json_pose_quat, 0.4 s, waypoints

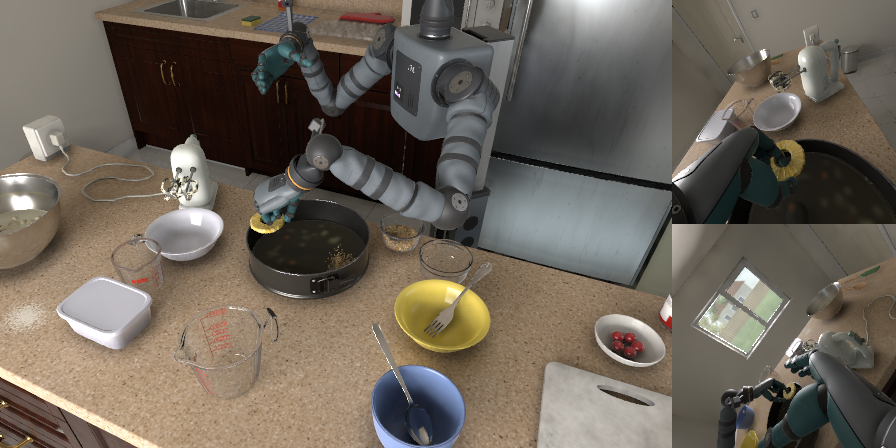R 389 -84 308, -6 99 -9, 99 4 -16, 96, tips 15 -12 123, 21 106 124, 4 106 125, -13 107 122, -28 104 102. L 493 190 103, -13 -23 -97, -92 39 3, 8, tips 16 -31 124, 15 -63 125, 6 -45 63, -10 -43 56, -22 -42 51. Camera 669 989 688, -28 -75 -60, -94 35 0
{"right": {"position": [0.389, -0.084, 0.308], "rotation": [0.525, -0.549, -0.496, -0.420], "gripper": 0.096, "thumb": [0.015, -0.012, 0.123], "index": [0.021, 0.106, 0.124], "middle": [0.004, 0.106, 0.125], "ring": [-0.013, 0.107, 0.122], "little": [-0.028, 0.104, 0.102]}, "left": {"position": [0.493, 0.190, 0.103], "rotation": [0.117, 0.551, -0.824, 0.060], "gripper": 0.008, "thumb": [0.016, -0.031, 0.124], "index": [0.015, -0.063, 0.125], "middle": [0.006, -0.045, 0.063], "ring": [-0.010, -0.043, 0.056], "little": [-0.022, -0.042, 0.051]}}

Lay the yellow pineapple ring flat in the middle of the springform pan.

{"right": {"position": [0.389, -0.083, 0.308], "rotation": [0.525, -0.549, -0.496, -0.421]}, "left": {"position": [0.433, 0.224, 0.072], "rotation": [0.124, 0.497, -0.857, 0.053], "gripper": 0.000, "thumb": [0.017, -0.045, 0.120], "index": [0.017, -0.049, 0.121]}}
